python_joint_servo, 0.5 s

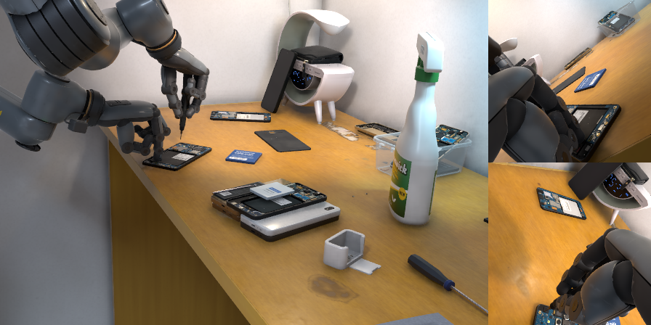R joints 18 33 -49 100 6 -62 53, 554 -106 74, 0 -1 -100, 99 11 0, 0, tips 17 38 123, 24 53 124, 6 56 124, -14 43 56. L joints 10 1 -66 65 -66 -46 97, 464 -154 16, 46 -13 -88, -85 23 -48, 0, tips 23 -44 81, 23 -40 120, 6 -44 75, -13 -40 67. Torso joints 722. Base. Camera -174 -1048 377, 65 68 -32, 73 -68 4
right.servo_j([0.319, 0.571, -0.850, 1.750, 0.105, -1.084, 0.921])
right.gripper.move(0.000)
right.move_thumb(0.017, 0.038, 0.123)
right.move_index(0.024, 0.053, 0.124)
right.move_middle(0.006, 0.056, 0.124)
right.move_ring(-0.014, 0.043, 0.056)
left.servo_j([0.181, 0.021, -1.151, 1.142, -1.155, -0.795, 1.697])
left.gripper.move(0.000)
left.move_thumb(0.023, -0.044, 0.081)
left.move_index(0.023, -0.040, 0.120)
left.move_middle(0.006, -0.044, 0.075)
left.move_ring(-0.013, -0.040, 0.067)
torso.move(0.722)
base.move(0.000, 0.000, 0.000)

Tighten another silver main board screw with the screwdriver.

right.servo_j([0.667, 0.874, -1.080, 1.695, 1.198, -0.701, -0.276])
right.move_thumb(0.018, 0.060, 0.114)
right.move_index(0.024, 0.047, 0.122)
right.move_middle(0.006, 0.039, 0.114)
left.servo_j([0.187, 0.016, -1.152, 1.118, -1.158, -0.792, 1.708])
left.move_thumb(0.023, -0.044, 0.080)
left.move_index(0.023, -0.037, 0.119)
left.move_middle(0.006, -0.044, 0.076)
